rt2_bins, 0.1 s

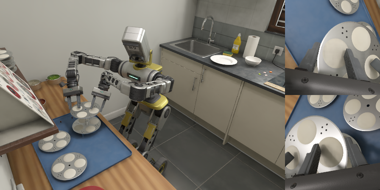R 498 -148 179, 40 52 -75, 51 -81 -29, 49. L 425 -33 179, 64 15 -75, 53 -79 29, 48. Base. Camera 1098 818 931, -68 -51 -52, -61 79 3

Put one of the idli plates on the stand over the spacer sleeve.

0 128 124 125 128 127 131 147 127 124 125 128 128 129 148 128 128 128
